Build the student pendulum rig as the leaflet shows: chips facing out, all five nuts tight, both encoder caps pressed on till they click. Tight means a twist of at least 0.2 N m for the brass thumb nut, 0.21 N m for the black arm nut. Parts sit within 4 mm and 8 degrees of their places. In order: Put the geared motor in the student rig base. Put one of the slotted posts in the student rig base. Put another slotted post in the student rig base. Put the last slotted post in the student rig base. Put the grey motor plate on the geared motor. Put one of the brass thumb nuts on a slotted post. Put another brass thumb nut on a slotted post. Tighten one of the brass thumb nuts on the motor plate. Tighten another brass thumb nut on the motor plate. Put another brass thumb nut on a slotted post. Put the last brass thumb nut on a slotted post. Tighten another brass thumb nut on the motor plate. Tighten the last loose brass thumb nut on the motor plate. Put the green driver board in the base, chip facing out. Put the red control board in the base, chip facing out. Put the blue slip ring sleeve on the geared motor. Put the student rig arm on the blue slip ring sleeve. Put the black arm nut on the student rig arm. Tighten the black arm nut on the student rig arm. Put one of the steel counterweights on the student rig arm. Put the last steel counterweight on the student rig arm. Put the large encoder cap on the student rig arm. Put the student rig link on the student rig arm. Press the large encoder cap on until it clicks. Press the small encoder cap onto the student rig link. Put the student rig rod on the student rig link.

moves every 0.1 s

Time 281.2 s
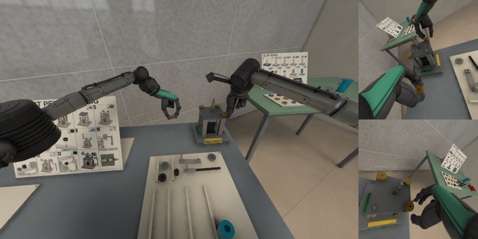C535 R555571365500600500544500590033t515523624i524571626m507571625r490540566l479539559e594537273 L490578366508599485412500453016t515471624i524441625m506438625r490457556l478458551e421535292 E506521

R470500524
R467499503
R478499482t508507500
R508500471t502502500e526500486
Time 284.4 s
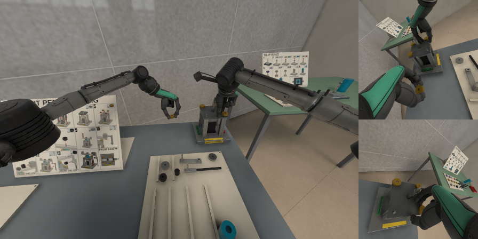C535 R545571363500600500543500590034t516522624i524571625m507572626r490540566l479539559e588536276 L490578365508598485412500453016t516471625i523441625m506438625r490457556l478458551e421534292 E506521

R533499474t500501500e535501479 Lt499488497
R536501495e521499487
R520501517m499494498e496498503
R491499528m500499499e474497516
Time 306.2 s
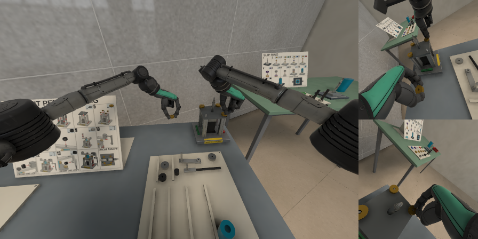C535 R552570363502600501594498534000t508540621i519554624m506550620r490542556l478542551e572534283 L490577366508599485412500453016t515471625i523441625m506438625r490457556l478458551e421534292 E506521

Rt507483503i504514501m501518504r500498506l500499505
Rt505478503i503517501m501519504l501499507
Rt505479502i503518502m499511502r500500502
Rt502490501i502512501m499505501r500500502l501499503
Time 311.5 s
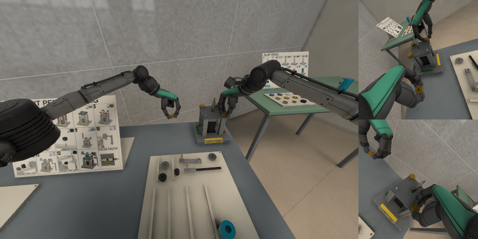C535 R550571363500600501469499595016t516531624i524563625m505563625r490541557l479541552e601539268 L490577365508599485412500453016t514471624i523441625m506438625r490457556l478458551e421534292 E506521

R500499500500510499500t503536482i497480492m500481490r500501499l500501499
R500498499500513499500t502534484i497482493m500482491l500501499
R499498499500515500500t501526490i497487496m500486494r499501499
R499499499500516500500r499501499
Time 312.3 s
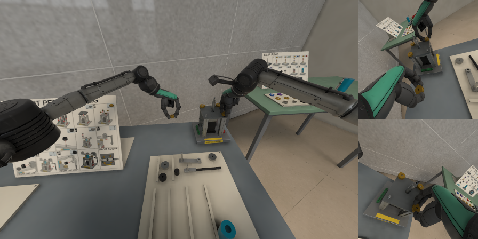C535 R550571363500600501511499599014t510532623i525560625m506563625r490543556l478542551e598537271 L490577365508598485412500453016t514471624i523441625m506438625r490457556l478458551e421534292 E506521

R501499500500508500500t511533484i496484493m500481490
Rt512536483i496483493m499479490
Rt513536482
Rt514536482m499479489
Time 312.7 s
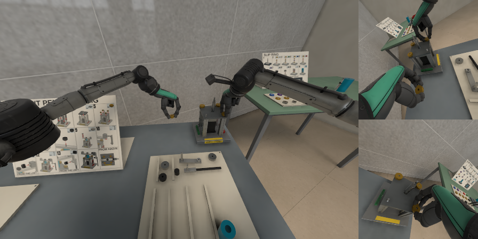C535 R550571363500600501518499598013t509533623i525560625m503561625r490543556l478542551e597537271 L490577365508599485412500453016t514471624i523441625m506438625r490457556l478458551e421534292 E506521

R502498500500502500500m502481490
R502499500500506500500i495482492
R501499499500510500500
R502499499500511500500
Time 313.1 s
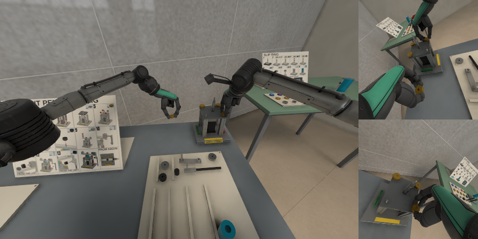C535 R550571363500600501525499597013t510533623i526561625m506562625r490543556l478542551e596536272 L490577365508599485412500453016t514471624i523441625m506438625r490457556l478458551e421534292 E506521

R503499499500512500500t514535482i494480491 Lt501488497
R503499499500513500500
R503500499500514499500t516534483m499479488
R502504499499514499500t506530484i496483493m499480490
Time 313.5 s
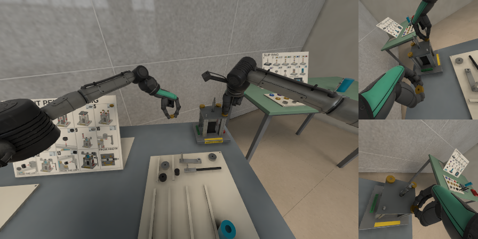C535 R550570363500600502541498591005t513539621i524558624m504560625r490543556l478542551e593536274 L490577366508599485412500453016t514471624i523441625m506438625r490457556l478458551e421534292 E506521

R502504498499512500500
hold
R503504498m505487493
hold
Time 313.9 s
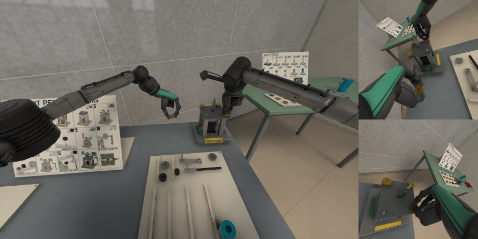C535 R551569363500600502549498587002t512539622i525558624m502556623r490543556l478542551e592536275 L490577365508598485412500453016t514471624i523441625m506438625r490457556l478458551e421534292 E506521

hold
R499505501498505500500t506530484m499485491
R497506501498509499500
R497506501498510499500
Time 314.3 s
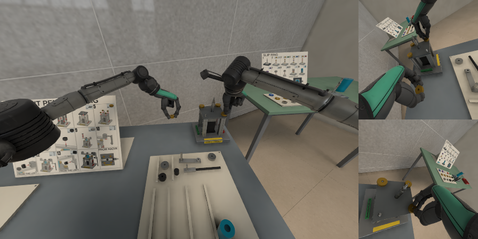C535 R551569363500600502556498583003t513539622i524558625m508556625r490543556l478542551e590535276 L490577366508599485412500453016t514471624i523441625m506438625r490457556l478458551e421534292 E506521

R497506500498510500500e489497506
R496506500499512500500
R496505500499513500500
R496505500499512500500
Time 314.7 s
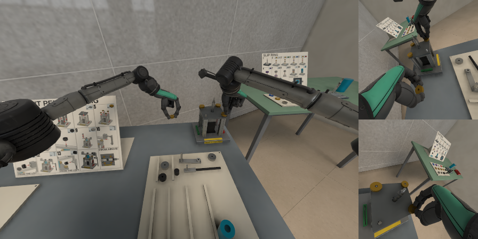C535 R551569363501600502569498572002t511539622i523557624m509556625r490543556l478542551e586534278 L490577366508599485412500453016t514471624i523441625m506438625r490457556l478458551e421534292 E506521

R496505500499511500500
R496505500499507500500
hold
hold
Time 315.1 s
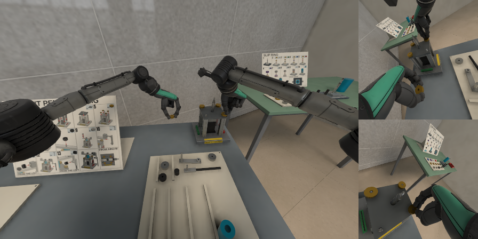C535 R552569363501600502577498564001t509540621i523556624m509556624r490543556l478542551e583534279 L490577366508599485412500453016t514471624i523441625m506438625r490457556l478458551e421534292 E506521

R496505500499504501500
R496505499499508501500
R496505499499510500500
R496505498499510500500
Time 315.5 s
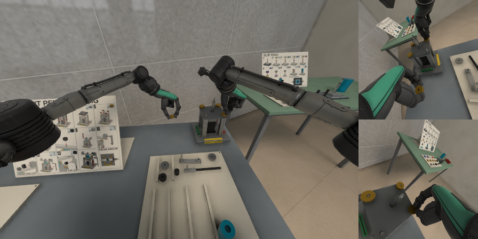C535 R551570363501600502583498556000t508541621i523555624m509557624r490543556l478542551e580534280 L490577366508599485412500453016t514471624i523441625m506438625r490457556l478458551e421534292 E506521

R497504498499511500500
R497504498498512501500
R497504498498512501500
R496504497499512500500
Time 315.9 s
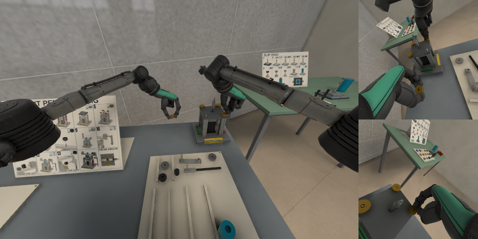C535 R552570363501600501592499540000t511551617i522554623m510557624r490543556l478542551e575534282 L490578366508599485412500453016t514471624i523441625m506438625r490457556l478458551e421534292 E506521

R495504496499507500500t508517490i498487494
hold
R496504496498500501500
hold
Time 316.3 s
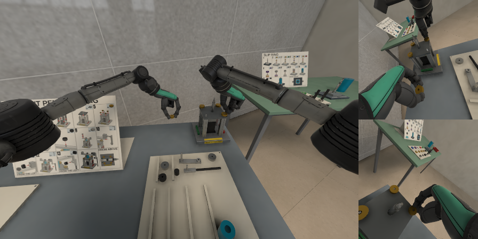C535 R552570363501600502594498533000t512551617i524553623m510557624r490543556l478542551e573534282 L490577366508599485412500453016t514471624i523441625m506438625r490457556l478458551e421534292 E506521

hold
Rt507516491
Rt506512494i498491496m495487493r500499501l500500501
Rt504495502i500503500m496497497r500498504l501499504
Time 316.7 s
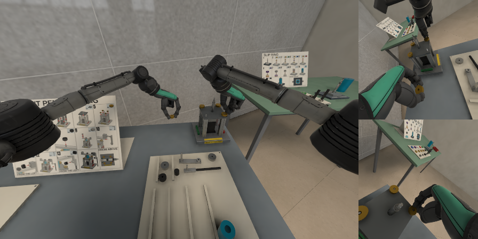C535 R552570363501600501594498533000t512551617i524554623m507558625r490543557l478542552e573534282 L490578366508599485412500453016t514471624i523441625m506438625r490457556l478458551e421534292 E506521

Rt503475507i500515502m499509500r500498507l501498506
Rt502470507i500517502m500515501r500498508l501498506
Ri500518502m500514502
Rt499477504i500508501l500499502
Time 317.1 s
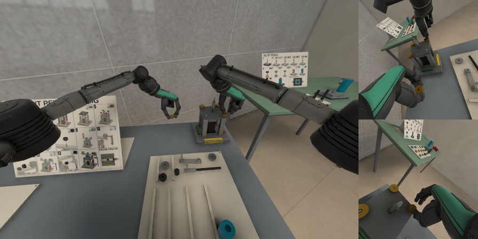C535 R551569363501600501594499533022t516535622i524573625m507571625r490540565l479539558e573534283 L490577366508599485412500453016t514471624i523441625m506438625r490457556l478458551e421534292 E506521

Rt499478503i500502500r500500501l500500502
Rt498476503r500500501
Rt498476503i500499500
Rt499500500i500499500
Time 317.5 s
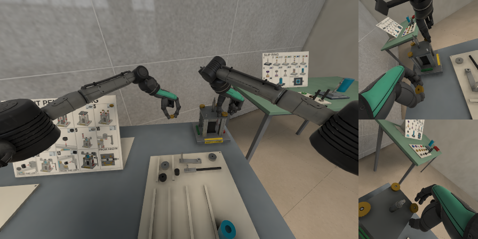C535 R551571362501600500594499534046t514511625i524573625m506572625r490540566l478539560e573534282 L490578365508598485412500453016t514471624i523441625m506438625r490457556l478458551e421534292 E506521

R499499501t500508500
R499499503t501510499
R499499503
R499500502
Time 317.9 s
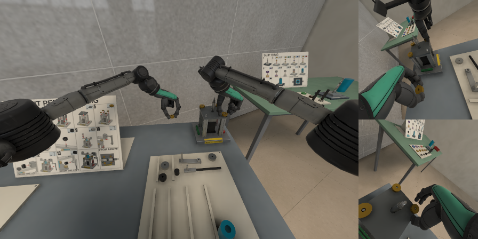C535 R550571363501600500594499534036t515521624i524572625m506572625r490540566l478539560e571534283 L490577366508599485412500453016t514471624i523441625m506438625r490457556l478458551e421534292 E506521

Rt500501500
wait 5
R500500500
hold
hold
R500500499500493500500e510498497
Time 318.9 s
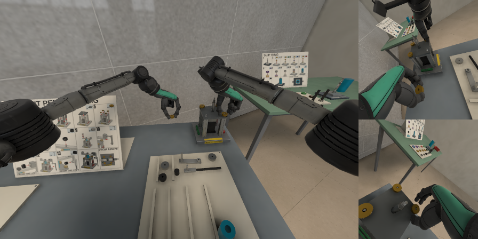C535 R550571364501600500594499534035t515522624i524572625m506572625r490540566l478539560e571534283 L490577366508599485412500453016t514471624i523441625m506438625r490457556l478458551e421534292 E506521

R500500499500486500500t500505499i500498499m500497499r500500499l500500499
R501500499500483500500t500501500i500499500m500499500r500501500
R500500499500482500500t500505500i500498500m500498500r500500499
R500500500500482500500t501509499i499495500m500496499r500500497l501500498
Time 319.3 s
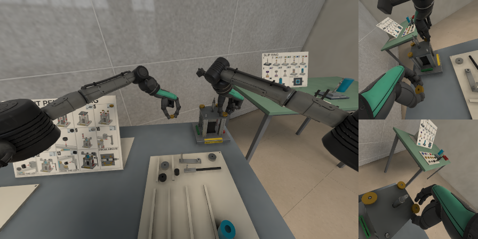C535 R550571364501600500584499555031t515524624i524571625m506571625r490540566l478539559e578534281 L490577366508599485412500453016t514471624i523441625m506438625r490457556l478458551e421534292 E506521

R500499500500483501500t500498500i500500501m500501500r500500501l501500501
R500499499500483501500
R500500499500483500500t499494501i500503500r500500502
R500500499500482500500e516499493
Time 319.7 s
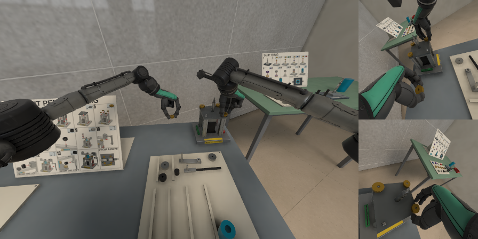C535 R550571363501600500567499574033t515523624i524571626m507571625r490540566l479539560e585535278 L490577366508599485412500453016t514471624i523441625m506438625r490457556l478458551e421534292 E506521

R500500500500483501500
R500499500500483501500
R499500499500483500500
R500500499500483500500t500501500
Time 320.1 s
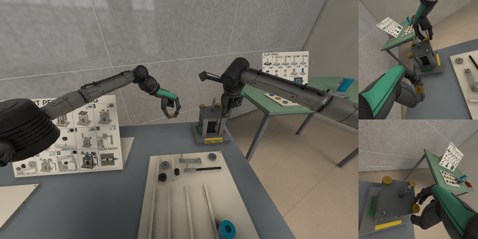C535 R550571363501600500546499589034t515522625i523571625m506571625r490540566l479539560e591535275 L490577365508599485412500453016t514471624i523441625m506438625r490457556l478458551e421534292 E506521

R500500499500483501500
R500499500500482501500
R500499500500482500500
R500499499500483500500e509500493
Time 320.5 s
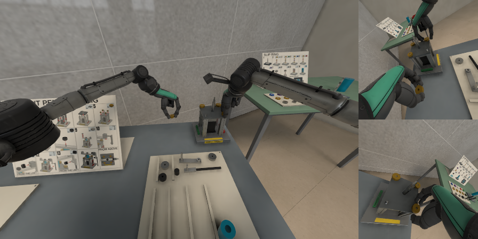C535 R550571363501600500522499598033t515523625i523571625m506571625r490540566l479539560e596537272 L490577365508599485412500453016t514471624i523441625m506438625r490457556l478458551e421534292 E506521

R500500499500483501500
R500500499500483501500
R500500500500483501500
R500499500500483500500
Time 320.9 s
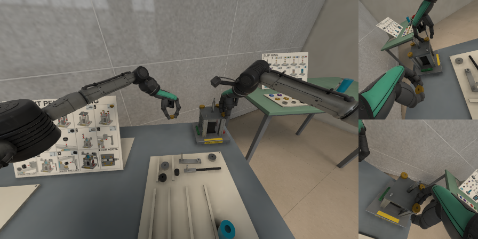C535 R550571364500600500497500600033t515523625i523571625m506571625r490540566l479539560e599538270 L490578366508599485412500453016t514471624i523441625m506438625r490457556l478458551e421534292 E506521

R500499500500483500500
R500500499500483501500
R500499499501484501500t500504500i500498500m500498500
R501499500501489500500t500506500i500496500m500496500
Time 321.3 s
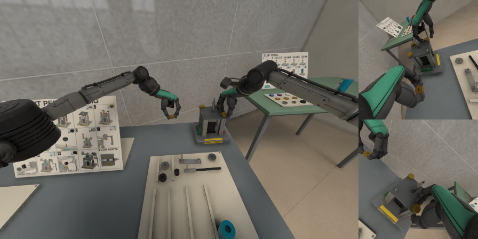C535 R550571363500600501472499596032t515524625i523571625m506571625r490540566l479539560e600540269 L490578366508599485412500453016t514471624i523441625m506438625r490457556l478458551e421534292 E506521

R501500500500495500500i500496500m500495500
Rt500505500i500496500m500495500
R499500499500501500500t500505500i500496500m500495500
Rt500500499i500496500m500495500
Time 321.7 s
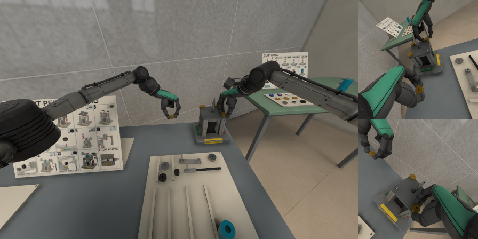C535 R550571363500600501469499595021t515529625i523565625m506565625r490540566l479539560e600540269 L490578366508599485412500453016t514471624i523441625m506438625r490457556l478458551e421534292 E506521

Ri500496500m499500500
Rt500502499i501500500m500499499
Rt502518496i499494498m500493497r500500498l500500498
Rt503531489i498487495m500486494r500500497
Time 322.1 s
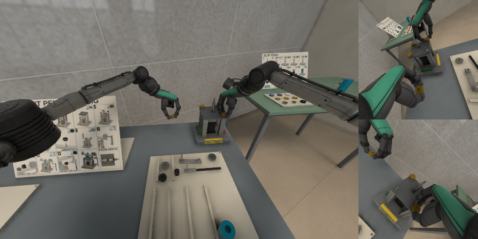C535 R550571363500600501469499595017t515531624i524563625m506565625r490540565l479539559e600540269 L490578366508599485412500453016t514471624i523441625m506438625r490457556l478458551e421534292 E506521

R500499500i498487495m499485494r500500497l500500497
R500499500500503500500t502527489i498487495r500500497e500496501
R501499500500509500500r500500497l501501497e500495501
R501499500500514500500i498488496r500500497
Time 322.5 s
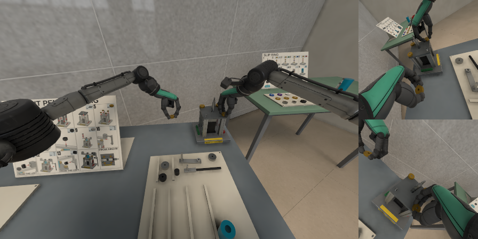C535 R550571363500600501477499597016t514532624i524562624m506564625r490540561l479540556e600539269 L490578366508599485412500453016t514471624i523441625m506438625r490457556l478458551e421534292 E506521

R502499501500515500500r500500497l501501498
R502499501500516500500t505530487i498487496m500483493r500501497l500500498
R503499500500518500500t506534484i497486495m499481492l500500498
R503499500500519500500t508537481i497484494m499479490r500501498l500500498
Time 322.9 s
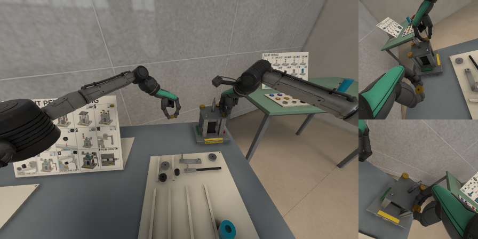C535 R550571363500600501501499600015t511533624i524560625m507565626r490541558l479540553e599538270 L490578366508599485412500453016t514471624i523441625m506438625r490457556l478458551e421534292 E506521

R503499500500519499500t509537481r500501498l500501498
R504499500500515499500t511537481i497486494m498478489
R504499500500508499500t512537481m495477489r499501499
R504499500
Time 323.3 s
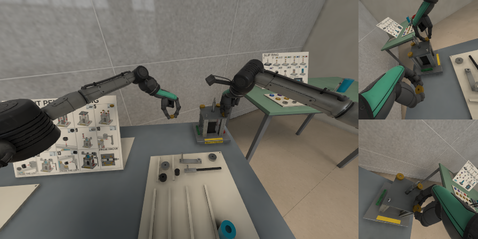C535 R550571363500600501516499599013t509534623i524560624m503564625r490542557l478541551e597537271 L490578366508598485412500453016t514471624i523441625m506438625r490457556l478458551e421534292 E506521

Rt515537481m498476488r500501499
Ri497484494m504482491r500501499
R504499501500504500500
R504499501500508500500
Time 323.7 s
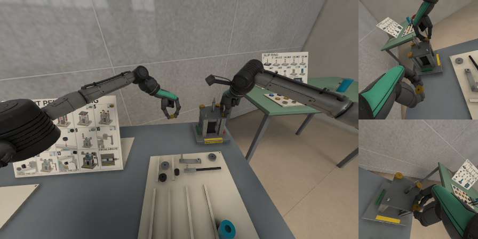C535 R550571363500600501519499598013t511534623i526561625m504562625r490543556l478541551e597537271 L490577366508599485412500453016t514471624i523441625m506438625r490457556l478458551e421534292 E506521

R503499501500510500500i495482492e496495503
R503499500500511499500
R503499500500513499500
R503499500500514500500
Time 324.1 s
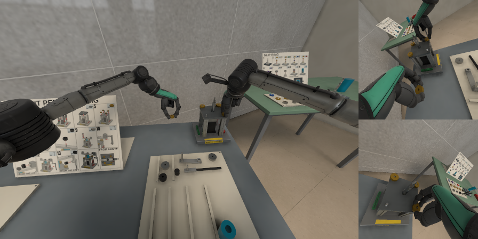C535 R550571363500600501534499594012t509534623i526561625m504564625r490543556l478541551e595536273 L490577365508598485412500453016t514471624i523441625m506438625r490457556l478458551e421534292 E506521

R504499500500514500500t516536481m501481490
R504499500500515500500
R504499500499512499500
R504499500499507499500t519536481m498478489
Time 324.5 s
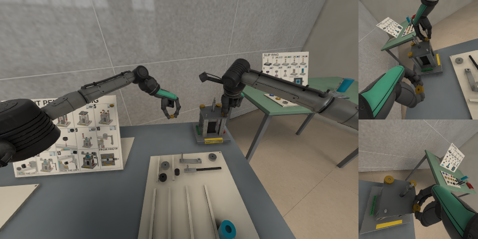C535 R550571363501600501548499588012t508535623i526560624m507565625r490543556l478541551e592536275 L490577365508599485412500453016t514471624i523441625m506438625r490457556l478458551e421534292 E506521

hold
hold
R505499499500502500500t521536481i495482492m504481491
R505499500t511534483i495484494m505485493
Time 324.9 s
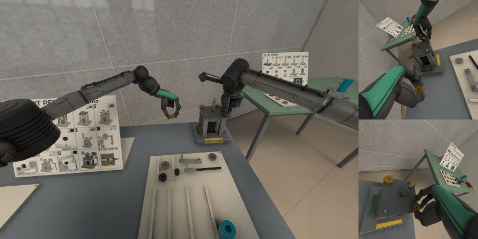C535 R550571363500600500549499587011t510536623i527562625m502561624r490543556l478541551e591536275 L490577366508599485412500453016t514471624i523441625m506438625r490457556l478458551e421534292 E506521

R504499501500504500500
R503500502500508500500
R503500502500511500500t510530485i493483493
R502502501500512500500t509527486i495480492m502482491
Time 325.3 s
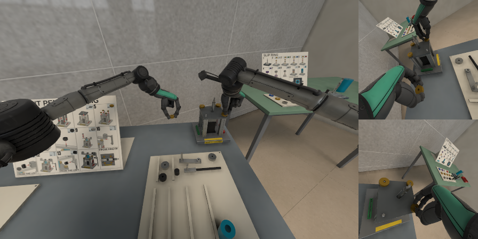C535 R550570363500600501558499582004t510542621i525562625m503559624r490543556l478541551e589535276 L490577366508599485412500453016t514471624i523441625m506438625r490457556l478458551e421534292 E506521

R500503501500512500500t509529485i496480492
R500503501500513499500
R499503501499513500500t510531483
R499503501499513500500e487497506
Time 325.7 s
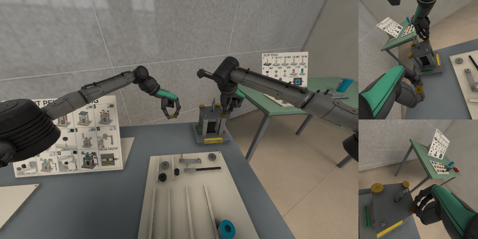C535 R550570364500600501572499570001t508541622i525557624m503556623r490543556l478541551e585535278 L490577366508599485412500453016t514471624i523441625m506438625r490457556l478458551e421534292 E506521

R499503500499510500500
R499503500
R499503500500502500500
hold
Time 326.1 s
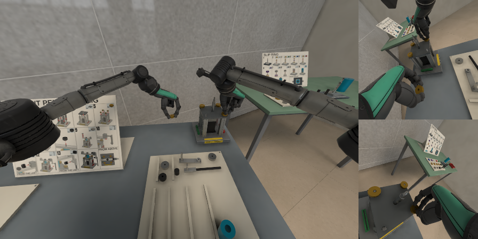C535 R550570364501600502576498564001t507541621i525557624m502557623r490543556l478541551e582534279 L490577365508599485412500453016t514471624i523441625m506438625r490457556l478458551e421534292 E506521

hold
R500503500499505501500
R500503499499509501500
R500503499499511500500
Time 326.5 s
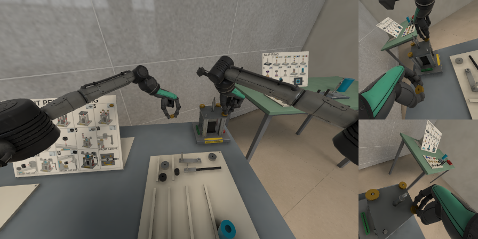C535 R550570364501600501581498558000t506542621i525556623m502557623r490543556l478541551e581534280 L490577365508599485412500453016t514471624i523441625m506438625r490457556l478458551e421534292 E506521

R500503499499511500500
R500503498499512500500
R500503498499513500500
R500503498499514501500
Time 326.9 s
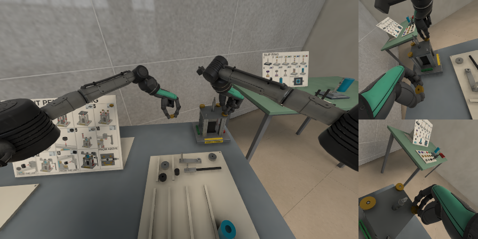C535 R550570364501600502590498544000t503543620i525555623m502558624r490543556l478541551e576533281 L490577365508599485412500453016t514471624i523441625m506438625r490457556l478458551e421534292 E506521

R500502497499513501500
R500502497498509500500
R501502497498504500500t516528485i495488495
hold
